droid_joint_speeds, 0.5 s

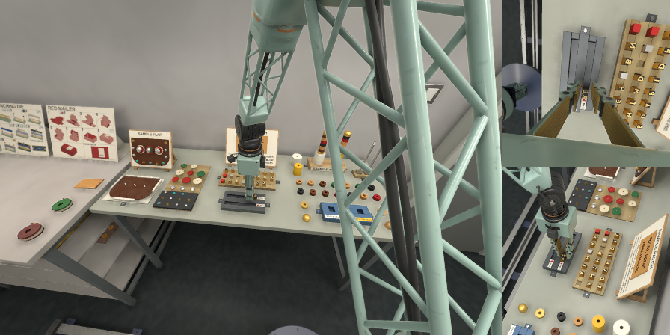R joints -27 31 121 0 28 -64, 595 283 51, 0 0 -100, 100 0 0, 27. Torso joints 21. Camera 64 219 660, 76 8 -65, 11 -99 0

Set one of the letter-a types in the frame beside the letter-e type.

[0.08, -0.03, -0.10, 0.00, 0.13, -0.08, 0.84, 0.000]
